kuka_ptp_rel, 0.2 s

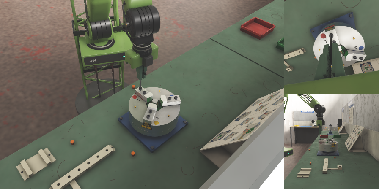R joints -8 19 110 0 51 166, 711 87 193, 0 0 -100, -36 93 0, 5. Torso joints 567. Base. Camera 1393 -103 838, -67 19 -72, 25 97 2

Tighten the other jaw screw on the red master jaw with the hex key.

PTP_REL {A1 -0.10, A2 -0.20, A3 -0.19, A4 0.00, A5 0.33, A6 -7.76}
GRIP(0.0)
